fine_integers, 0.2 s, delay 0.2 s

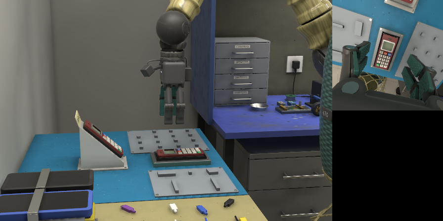R 609 -53 127, 1 0 -100, 3 -100 0, 80. Camera 754 1124 440, -11 -96 -25, -99 11 0
60874,-5305,12692,31406,506,187,7964

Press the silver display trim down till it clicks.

60314,-5285,14320,31410,508,107,8019
